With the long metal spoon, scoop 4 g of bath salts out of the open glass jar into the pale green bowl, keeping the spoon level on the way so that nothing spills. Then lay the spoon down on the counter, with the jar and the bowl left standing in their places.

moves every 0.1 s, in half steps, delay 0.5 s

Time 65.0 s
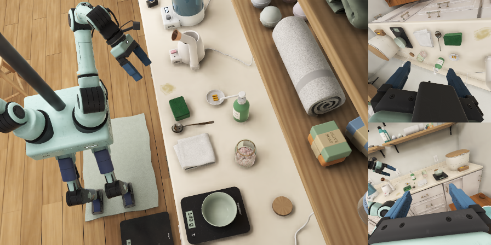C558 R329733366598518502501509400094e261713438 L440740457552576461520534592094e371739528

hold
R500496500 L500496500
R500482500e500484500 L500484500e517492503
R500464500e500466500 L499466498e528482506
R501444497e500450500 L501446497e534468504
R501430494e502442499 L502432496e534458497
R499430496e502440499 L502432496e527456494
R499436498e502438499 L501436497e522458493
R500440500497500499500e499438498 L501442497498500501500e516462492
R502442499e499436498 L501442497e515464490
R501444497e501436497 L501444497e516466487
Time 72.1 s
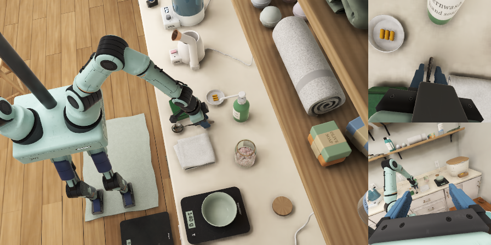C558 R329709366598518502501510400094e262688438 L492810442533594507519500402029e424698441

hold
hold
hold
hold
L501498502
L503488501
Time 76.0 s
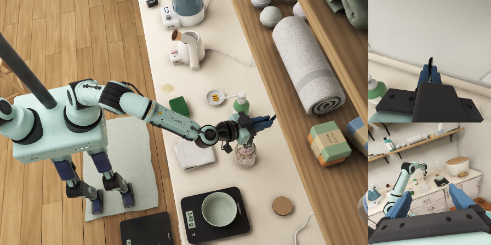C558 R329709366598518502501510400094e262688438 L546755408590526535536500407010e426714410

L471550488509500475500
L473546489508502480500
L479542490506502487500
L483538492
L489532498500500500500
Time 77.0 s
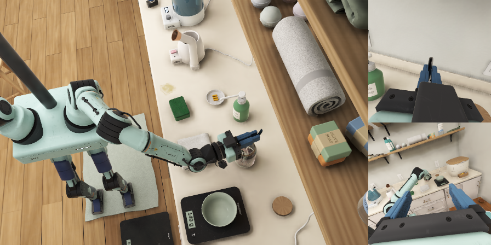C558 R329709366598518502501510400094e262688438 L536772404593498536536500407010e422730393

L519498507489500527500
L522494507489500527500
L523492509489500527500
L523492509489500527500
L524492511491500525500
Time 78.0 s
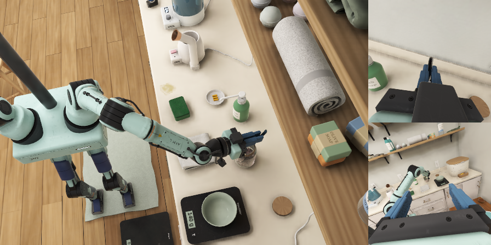C558 R329709366598518502501510400094e262688438 L540776406591523536537500407010e426722402

L519486507495500511500
L522490507494500513500
L524494511492500520500
L527498511491500525500
L527498511488500529500
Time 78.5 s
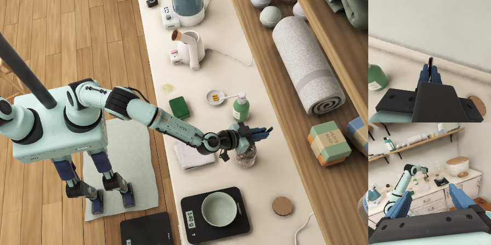C558 R329709366598518502501510400094e262688438 L545774407586539534536500407010e430719409

L523496509488500529500
L520492508489500527500
L516486506489502524500
L512482504492502520500
L508482504492502517500
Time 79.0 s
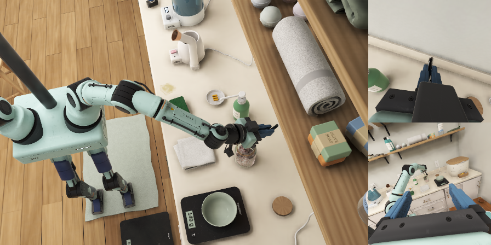C558 R329709366598518502501510400094e262688438 L549772409581549532537500407010e435720416

L504484502494500513500
L502488503497500509500
hold
L501496502
hold
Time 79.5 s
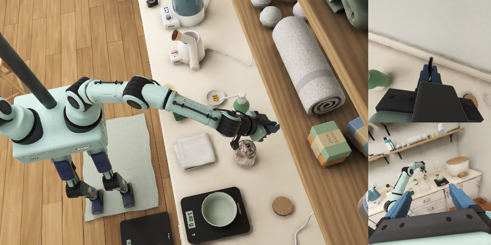C558 R329709366598518502501510400094e262688438 L552771410572564528537500407010e442725422

hold
hold
hold
L496502498499500503500
L493504497499500506500
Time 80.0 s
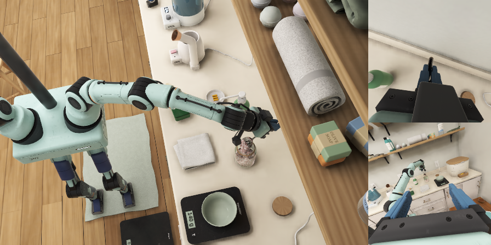C558 R329709366598518502501510400094e262688438 L553768411567570526536500407010e445729424

L487508494497502509500
L480510492494504513500
L471516486492504520500
L462520482491506525500
L452526472490508528500
L443530465489510531500
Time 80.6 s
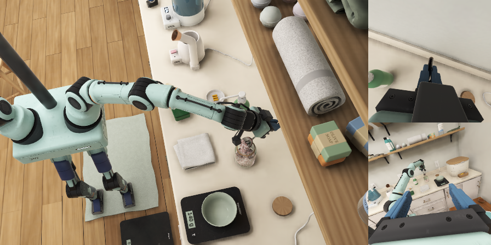C558 R329709366598518502501510400094e262688438 L553768411566570526536500407010e445729424

L437532453491512530500
L434532443492512527500
L432530430493514522500
L434528422495514518500
L437526412498516511500
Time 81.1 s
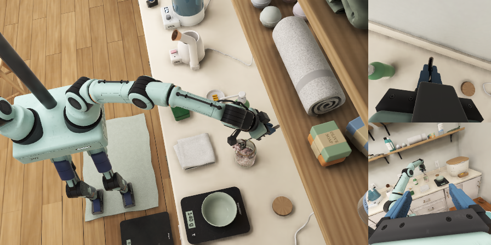C558 R329709366598518502501510400094e262688438 L547771408557579521533501406010e445728425

L443524403498516508500
L453522397499516503500
L463520393499516498500
L473516391500516493500
L481512392501514487500
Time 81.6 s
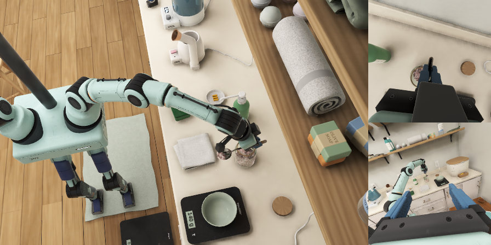C558 R329709366598518502501510400094e262688438 L535777397544589512525500403010e442724424

L491506396502514482500
L496500400502514477500
L500494409502512474500
L502490420501510473500
L502488434501508476500
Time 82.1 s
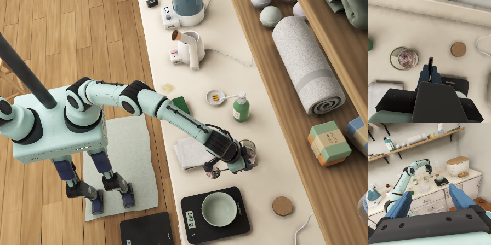C558 R329709366598518502501510400094e262688438 L526782377544590507515500401010e439725416

L503488447500506478500
L503492462501504483500
L503494476501502487500
L500496486
hold
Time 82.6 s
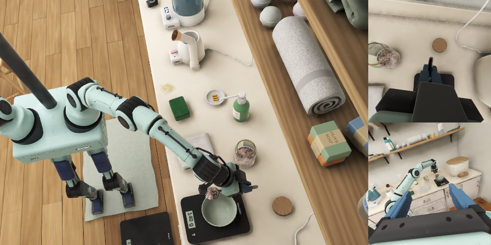C558 R329709366598518502501510400094e262688438 L525782360555583504507500400010e435732406

hold
hold
L500500500
hold
L501496497499500496500
